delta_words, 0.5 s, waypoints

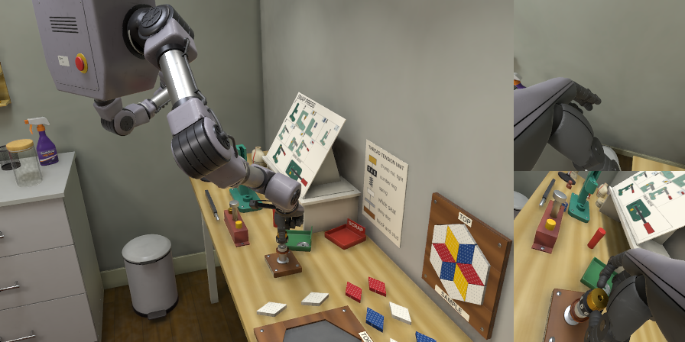R 48 676 1083, -1 100 0, 17 1 98, 20, tips 15 22 109, 23 70 110, 5 44 74, -11 40 65, -27 37 59. L -385 479 1853, 20 92 33, 78 5 -62, 96, tips 15 12 123, 26 -105 124, 5 -106 125, -16 -106 122, -40 -102 103. Camera 779, -2 40 92, 100 4 0

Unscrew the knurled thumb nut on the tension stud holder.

R left 1 near 3 cw 50 tipright 1t500499500i500501500m500500500r500500501l500500500 L right 0 tipaway 0
